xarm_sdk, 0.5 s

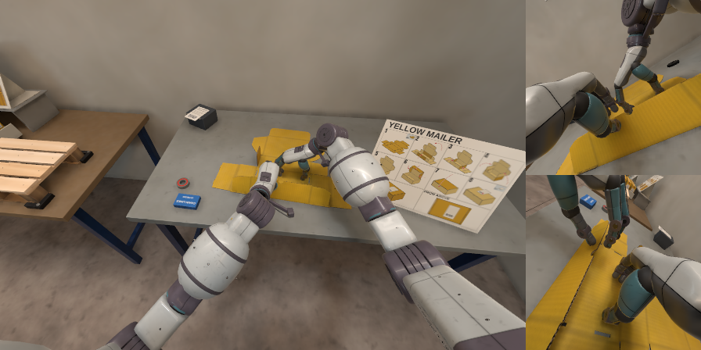R 747 -82 822, 0 0 -100, 25 97 0, 76, tips 19 9 153, 28 106 154, 6 104 154. L 673 3 877, 54 -5 -84, -84 7 -54, 18, tips 22 -39 153, 30 -77 155, 6 -77 155. Base. Head 3 49. Camera 153 5 1498, 65 4 -76, 6 -100 0
right.set_servo_cartesian([746.7, -82.0, 822.0, 179.9, 0.2, 165.3])
right.set_gripper_position(540)
right.move_thumb(19.3, 9.0, 152.6)
right.move_index(28.2, 106.4, 153.8)
right.move_middle(5.8, 103.7, 153.6)
left.set_servo_cartesian([672.7, 2.8, 876.7, -147.0, -0.2, -94.8])
left.set_gripper_position(130)
left.move_thumb(22.0, -38.6, 153.4)
left.move_index(29.8, -77.3, 154.7)
left.move_middle(6.0, -77.1, 154.6)
base.move(0.0, 0.0, 0.0)
head.move(3.5, 49.2)

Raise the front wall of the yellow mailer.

right.set_servo_cartesian([742.1, -84.3, 794.2, 181.6, -0.6, 165.7])
right.set_gripper_position(518)
right.move_thumb(21.3, 11.9, 153.1)
right.move_index(29.9, 104.5, 154.5)
right.move_middle(5.6, 104.3, 154.9)
left.set_servo_cartesian([690.9, 1.8, 861.2, -147.0, -0.2, -94.9])
left.set_gripper_position(23)
left.move_thumb(21.7, -43.1, 152.5)
left.move_index(29.8, -76.9, 154.9)
left.move_middle(5.8, -77.6, 154.8)
base.move(0.2, 0.0, 0.0)
